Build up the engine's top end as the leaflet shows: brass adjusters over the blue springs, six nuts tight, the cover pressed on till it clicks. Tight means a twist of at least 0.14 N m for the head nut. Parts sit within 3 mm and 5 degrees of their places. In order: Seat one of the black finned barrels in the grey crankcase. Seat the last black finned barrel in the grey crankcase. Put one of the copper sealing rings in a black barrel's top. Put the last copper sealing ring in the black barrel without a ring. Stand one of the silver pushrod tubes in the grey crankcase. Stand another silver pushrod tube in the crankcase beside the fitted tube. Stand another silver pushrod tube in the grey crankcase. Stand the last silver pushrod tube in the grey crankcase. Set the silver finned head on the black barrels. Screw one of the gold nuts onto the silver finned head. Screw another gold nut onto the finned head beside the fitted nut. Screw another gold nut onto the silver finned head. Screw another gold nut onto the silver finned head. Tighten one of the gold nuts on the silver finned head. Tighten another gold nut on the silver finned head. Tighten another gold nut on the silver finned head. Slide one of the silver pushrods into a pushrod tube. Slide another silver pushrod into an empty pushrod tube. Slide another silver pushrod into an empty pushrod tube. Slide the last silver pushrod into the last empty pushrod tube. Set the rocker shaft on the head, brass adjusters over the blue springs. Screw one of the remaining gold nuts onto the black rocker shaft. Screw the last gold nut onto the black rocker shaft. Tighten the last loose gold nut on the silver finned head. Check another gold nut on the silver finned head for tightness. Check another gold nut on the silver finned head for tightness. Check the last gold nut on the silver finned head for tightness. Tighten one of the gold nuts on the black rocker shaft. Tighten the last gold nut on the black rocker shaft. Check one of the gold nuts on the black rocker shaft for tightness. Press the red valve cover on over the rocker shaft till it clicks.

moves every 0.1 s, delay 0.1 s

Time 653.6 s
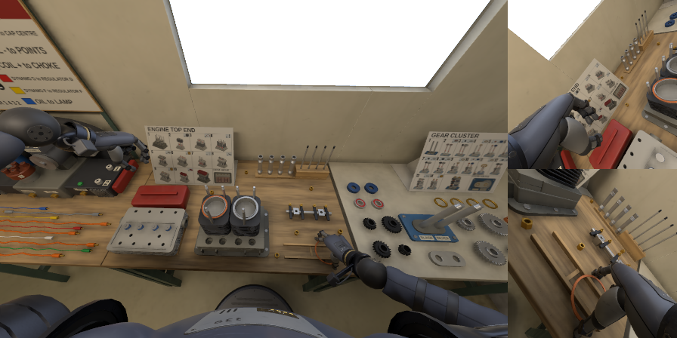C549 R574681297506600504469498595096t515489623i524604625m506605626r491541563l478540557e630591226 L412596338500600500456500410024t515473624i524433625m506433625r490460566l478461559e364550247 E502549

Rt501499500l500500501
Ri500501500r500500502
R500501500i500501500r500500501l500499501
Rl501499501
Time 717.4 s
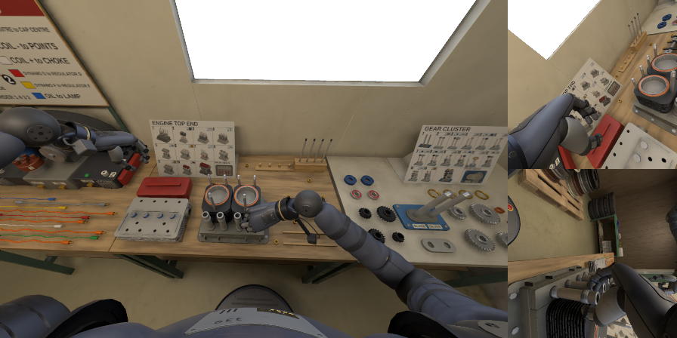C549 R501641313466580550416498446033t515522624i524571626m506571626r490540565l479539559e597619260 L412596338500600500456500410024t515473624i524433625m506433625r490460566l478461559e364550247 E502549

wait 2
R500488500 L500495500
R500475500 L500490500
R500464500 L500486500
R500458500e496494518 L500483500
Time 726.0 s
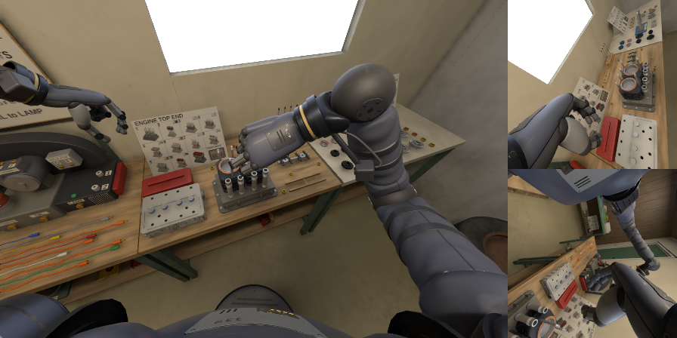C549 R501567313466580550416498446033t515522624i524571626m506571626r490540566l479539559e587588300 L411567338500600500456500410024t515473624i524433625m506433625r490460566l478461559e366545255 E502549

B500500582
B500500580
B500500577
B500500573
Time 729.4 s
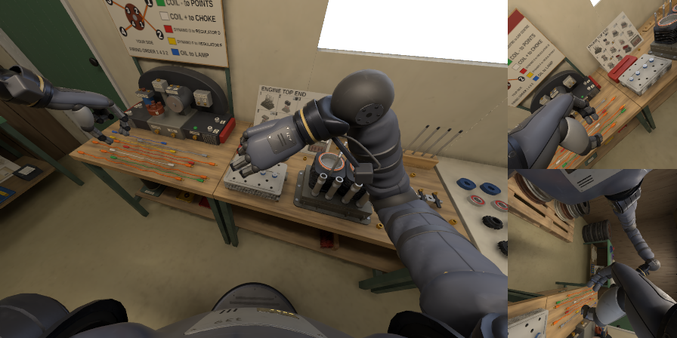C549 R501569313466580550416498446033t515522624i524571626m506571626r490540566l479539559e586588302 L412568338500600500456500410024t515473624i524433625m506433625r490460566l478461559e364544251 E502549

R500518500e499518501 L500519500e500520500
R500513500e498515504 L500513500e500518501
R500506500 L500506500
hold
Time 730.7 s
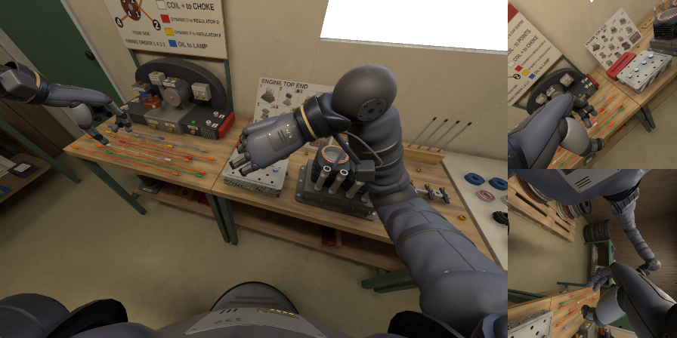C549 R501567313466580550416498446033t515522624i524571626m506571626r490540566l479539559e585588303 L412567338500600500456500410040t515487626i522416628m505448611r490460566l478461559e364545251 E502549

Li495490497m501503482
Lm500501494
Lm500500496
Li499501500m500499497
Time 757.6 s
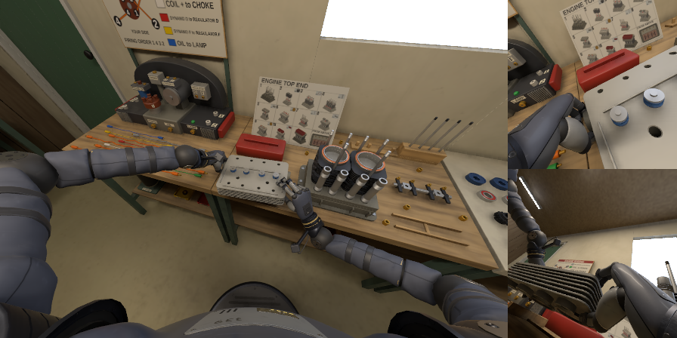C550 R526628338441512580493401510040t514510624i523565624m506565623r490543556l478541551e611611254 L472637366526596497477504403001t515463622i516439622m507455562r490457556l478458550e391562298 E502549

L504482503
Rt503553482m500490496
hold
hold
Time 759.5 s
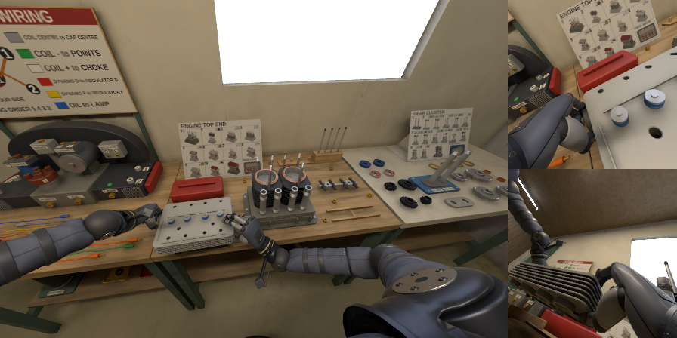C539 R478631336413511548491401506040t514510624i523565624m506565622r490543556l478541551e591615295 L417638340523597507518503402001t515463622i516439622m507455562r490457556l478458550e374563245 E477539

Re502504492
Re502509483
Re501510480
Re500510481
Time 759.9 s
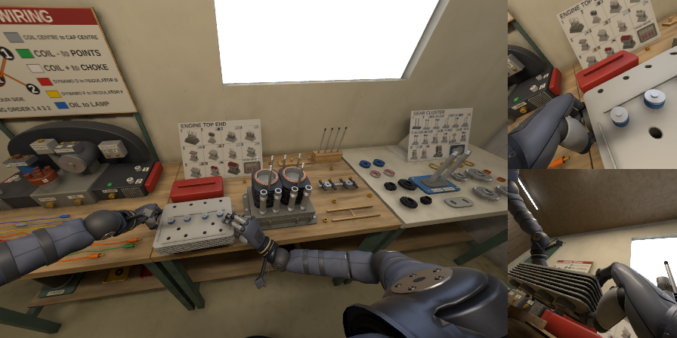C539 R478632336413511548491401506040t513510624i523565624m506565623r490543556l478541551e591618291 L417639340523597507518503402001t515463622i516439622m507455562r490457556l478458550e374563245 E477539

Re499510482
Re500507486
hold
hold
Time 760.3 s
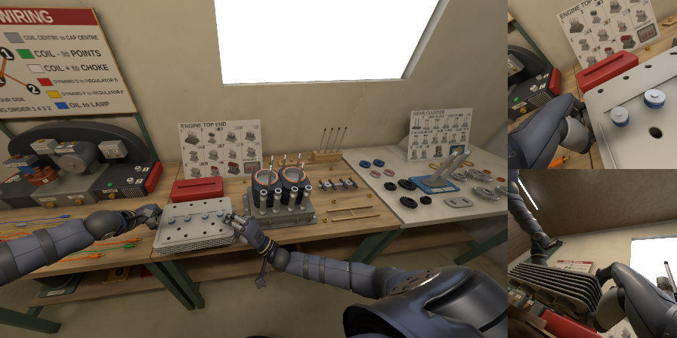C539 R478632336413511548491401506040t513510624i523565624m506565623r490543556l478541551e590622284 L417639340523597507518503402001t515463622i516439622m507455562r490457556l478458550e374563245 E477539

hold
R503481497e511490507 L505471500502501500500
R505464496e519482513 L507455500
R506453495502500498500t507553482m499489496e521481511 L509443501
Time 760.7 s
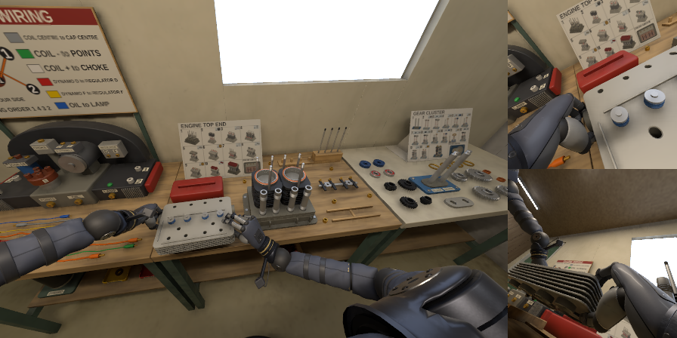C539 R479630336413511548491401506040t513510624i523565624m506565623r490543556l478541551e592621284 L418637339523597507518503402001t515463622i516439622m507455562r490457556l478458550e374562245 E477539

R507454494e513488505 L509444499e498473498
R507453496e517486502 L509442500e499473498
R506453496 L509443500502502499500e500474497
R506453496501500498500 L508444499e500476496
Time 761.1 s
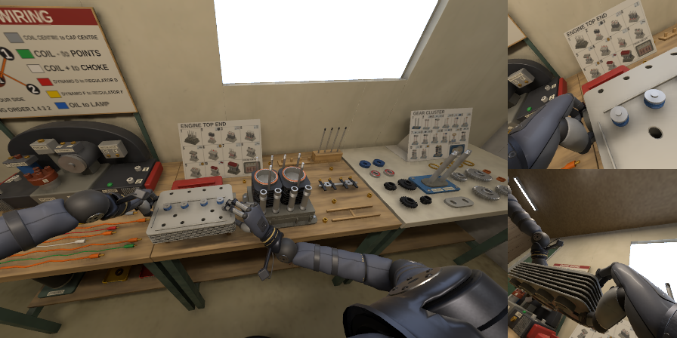C539 R481611336413511549490401505040t515510624i523565624m505565623r490543556l478541551e599615286 L420618340523597508518503402001t515463622i516439622m507455562r490457556l478458550e373553244 E477539

R506453495 L509444498e501477497
R506452495t504553482 L509442499e502477498
R506452495 L509443499e503478499
R506453496 L509444499e503478498
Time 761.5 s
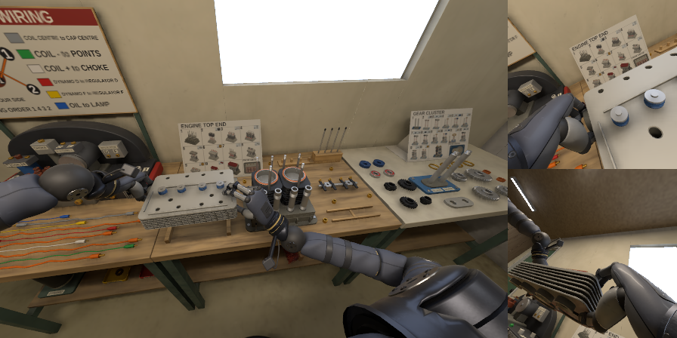C539 R483592335414511550490401505040t515510624i523565624m505565623r490543556l478541551e603612286 L423599340524597508517504401001t515463622i516439622m507455562r490457556l478458550e373544243 E477539

R506454496500500498500 L509445499e504479499
R505462495 L508452498502501500500e504481499
R504471495 L506460497e503486499
R503476496e485514492 L505465498502501500500e503488499
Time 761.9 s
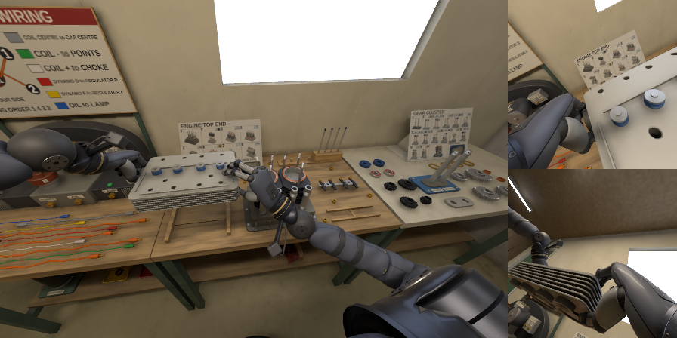C539 R486574335414512550489401505040t514510624i523565624m505565623r490543556l478541551e601615282 L425582340524597508516504401001t515463622i516439622m507455562r490457556l478458550e375537242 E477539

R503474496501499499500t503553482e505489515 L506464499e504488500
R506467496e527458539 L509456499e506484501
R512462498501500498500e536441545 L514450500503501500500e508481504
R520461501t506553482e533444528 L522448503503502499500e513479508
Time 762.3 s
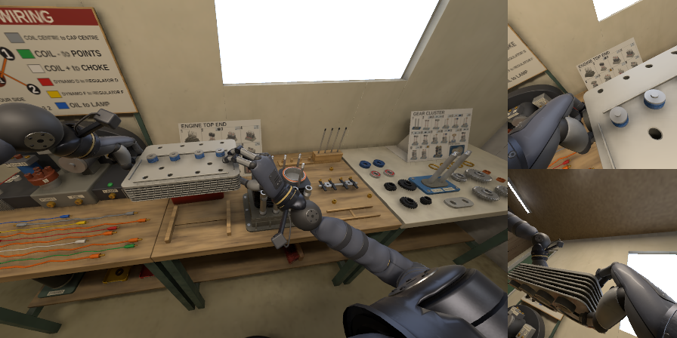C539 R487563334414511550490401504040t514510624i523565624m505565623r490543556l478541551e602613287 L427572340524597508516504401001t515463622i516439622m507455562r490457556l478458550e377533243 E477539

R527466504501500498500e531455508 L529454505e516479515
R534474507501500498500 L536464509e520481521
R538483510501500498500 L541475513502501500500e523483524
R540490512501500498500 L544482515503502500500e524486525
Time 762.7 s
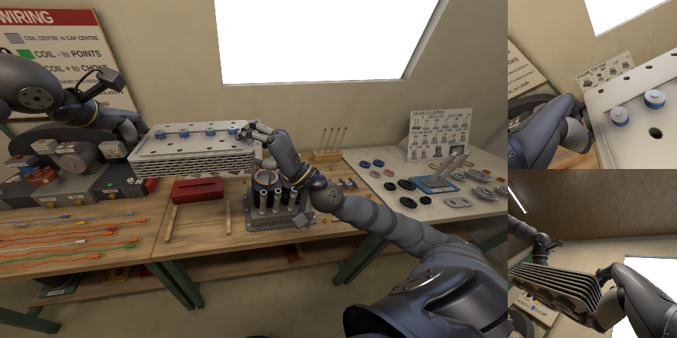C539 R498550337415511551489401504040t515510624i523566624m505565623r490543556l478541551e614596291 L437558344525597508515505401001t515463622i516439622m507455562r490457556l478458550e382525249 E477539

R541495514501501498500 L544485515e525489525
R541499515 L543488514503501499500e527491526
R540502515 L542492514e528492525
R539506515500500498500 L541496515e528495524
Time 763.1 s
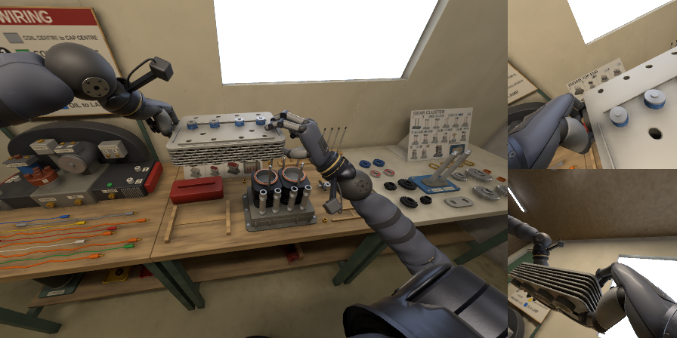C539 R515548344415511552488401503040t515510624i523566624m505565623r490543556l478541551e607612276 L454556351525597509513506401001t515463622i516439622m507455562r490457556l478458550e392521261 E477539

R538511515 L540501516502501499500e529498524
R535516516 L537506517e528502523
R532519516 L535510517e528505522
R530521516 L532512516e528507521
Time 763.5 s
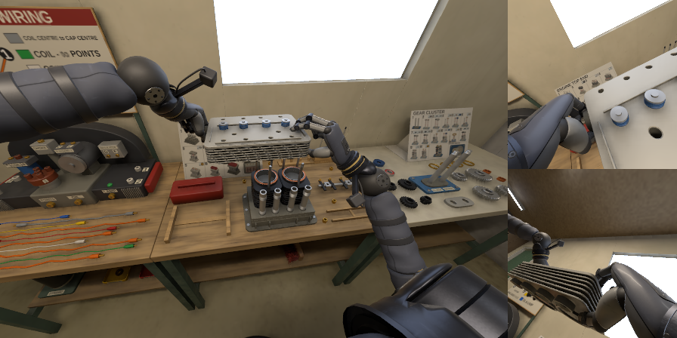C539 R531553352416511553488401503040t515510624i523566624m505565623r490543556l478541551e596622271 L470561359525596509512506401001t515463622i516439622m507455562r490457556l478458550e404522271 E477539

R529522515 L532512515e528508520
R529522514 L532513515e529510519
R529521514 L532513516e531511518
R528520514 L530512515e530515517
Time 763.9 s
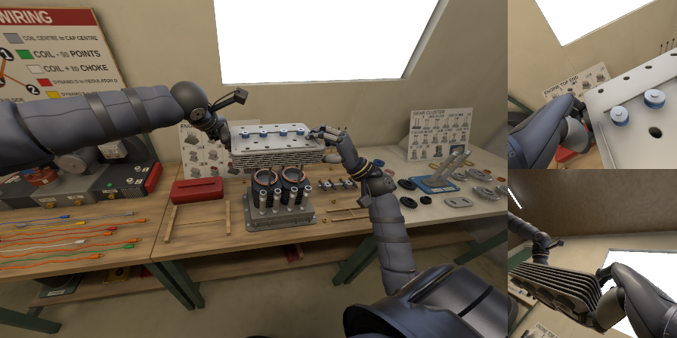C539 R544564360416511553488401503040t515510624i523566624m505565623r490543556l478541551e591626270 L484572367525596508512505401001t515463622i516439622m507455562r490457556l478458550e417527281 E477539

R525518512 L527510513e525521515
R514515506 L517507507e515519510
R504509499501499498500 L507501501e505514505
R498502495 L500494497e501505502
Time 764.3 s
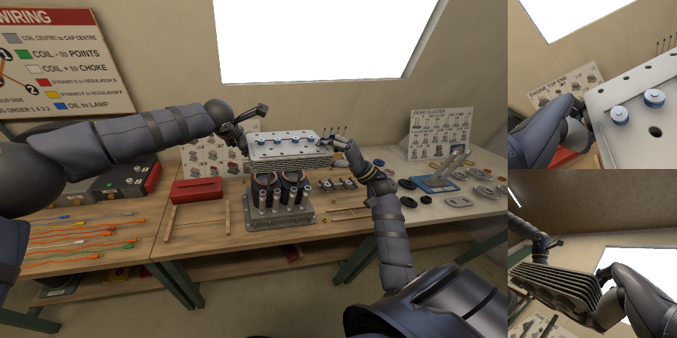C539 R555574366416511553489401503040t515510624i523566624m505565623r490543556l478541551e589626272 L494582374525596508512505401001t515463622i516439622m507455562r490457556l478458550e426535287 E477539

Le500499500
L500487496
hold
hold
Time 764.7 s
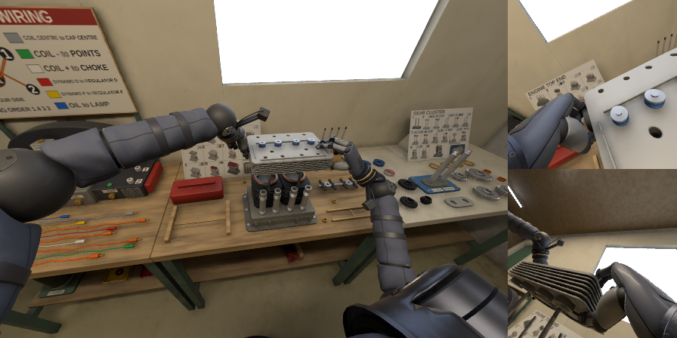C539 R555576367416511553488401502040t515510624i523566624m505565623r490543556l478541551e589627272 L495583374525596509513506401001t515463622i516439622m507455562r490457556l478458550e427538288 E477539

hold
hold
hold
R496497494 L499490494503500499500
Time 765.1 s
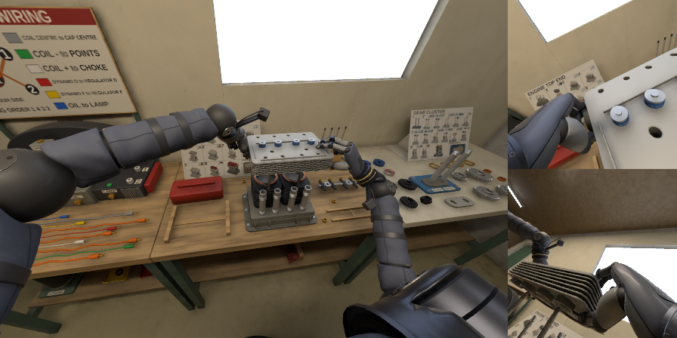C539 R555576367416511553488401502040t515510624i523566624m505565623r490543556l478541551e589627272 L495584374525596509513506401001t515463622i516439622m507455562r490457556l478458550e427538288 E477539

R495499494501498497500 L498493493
R495502494 L498495494e494508500
R496503495 L499496496502500499500
R497506495 L500498497
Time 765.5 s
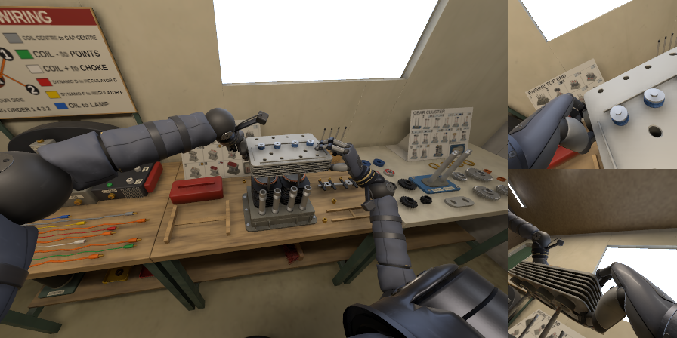C539 R555577366416512553487401502040t515510624i523566624m505565623r490543556l478541551e588627272 L494585373525596510513507401001t515463622i516439622m507455562r490457556l478458550e425540288 E477539

R498506495 L501498497e498510501
R498506495 L501498496e498515502
R498505495 L500497497e497511500
R497501495 L500493497e499503500
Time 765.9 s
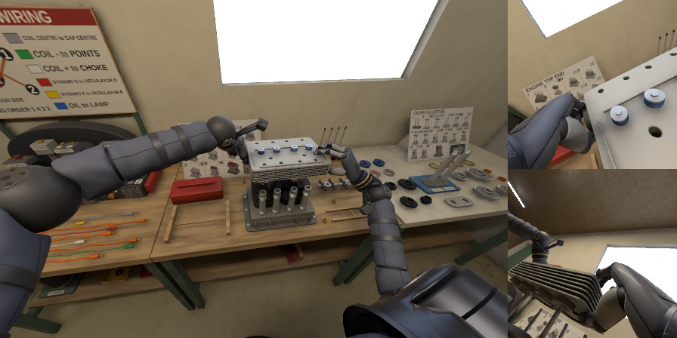C539 R555582366416512553487401502040t515510624i523566624m505565623r490543556l478541551e587628271 L494590373526596510514507401001t515463622i516439622m507455562r490457556l478458550e424546288 E477539

Le500499500
hold
hold
hold
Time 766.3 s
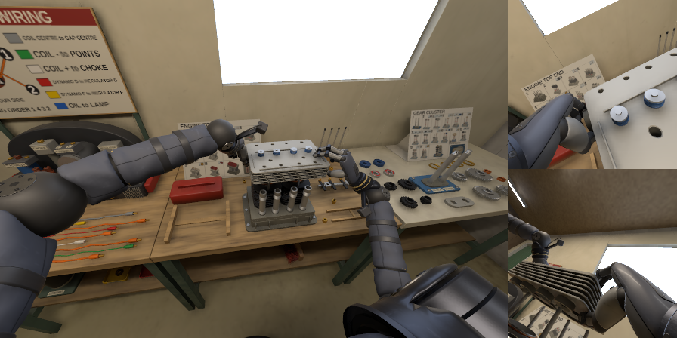C539 R555583366416512553487401502040t515510624i523566624m505565623r490543556l478541551e586628270 L494592373526596510514507401001t515463622i516439622m507455562r490457556l478458550e424548288 E477539

R498500495 L500492497e500497500
R498505495 L501497498503501499500
R498508495 L501500498
R498508495 L500500498
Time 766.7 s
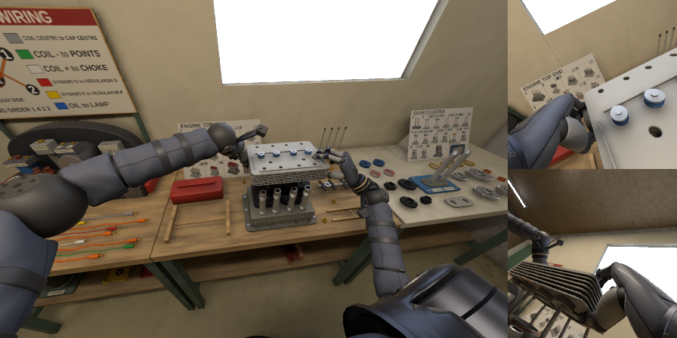C539 R555586366416512553487401502040t515510624i523566624m505565623r490543556l478541551e586628270 L494594374526596511513508401001t515463622i516439622m507455562r490457556l478458550e424549289 E477539

R497511495 L500503497e499502500
R497514495 L500507497
R497515495501499498500 L500508497e500511501
R498514496e501501500 L501507497e500519500
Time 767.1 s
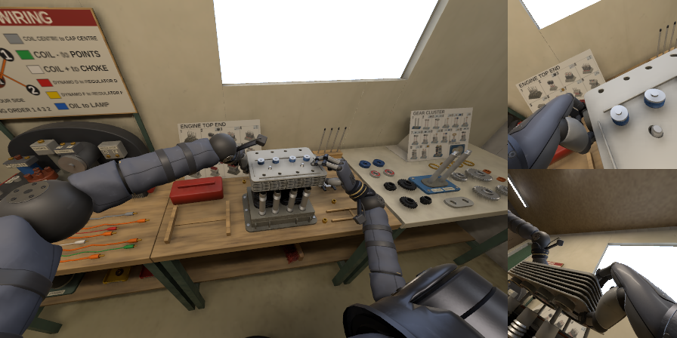C539 R555593366416511553487401502040t516510624i523566624m505565623r490543556l478541551e584630269 L494601374526596511513508401000t515463622i516439622m507455562r490457556l478458550e424552289 E477539

R498510496e500500499 L500503498e501515500
R498506495 L500499498e500504500
R497505495 L500499497
R498505496 L501497497
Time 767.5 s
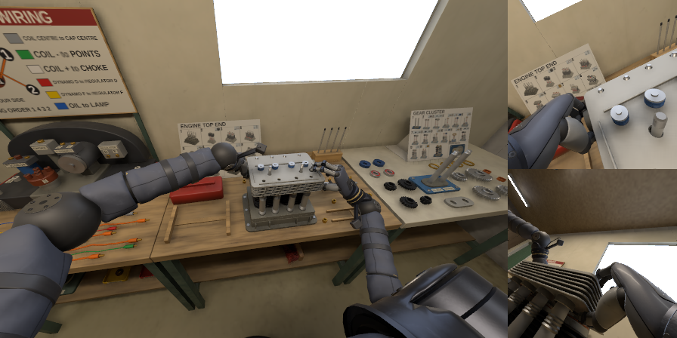C539 R555599366416511553487401501040t516510624i523566624m505565623r490543556l478541551e582631268 L494607374526596511513508401000t515463622i516439622m507455562r490457556l478458550e424559289 E477539

L501494497
hold
R497499496
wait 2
R497502496t501528495i499490497m500493497 L501498498t502482492i502516494
